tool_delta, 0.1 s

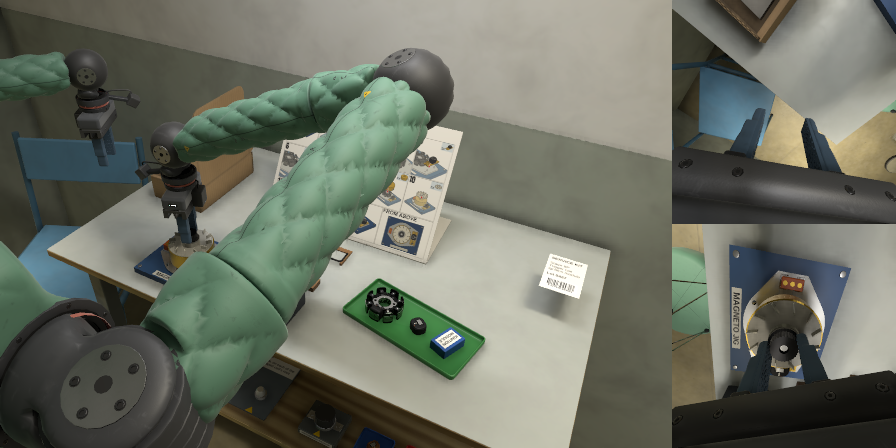R -297 729 952, 0 100 0, 9 0 100, 31. L -527 667 1163, 0 100 0, 1 0 -100, 44. Base. Camera 818, 1 59 81, 100 -2 0

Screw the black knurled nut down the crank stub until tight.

R500500500500500500515 L500500500 B500500500
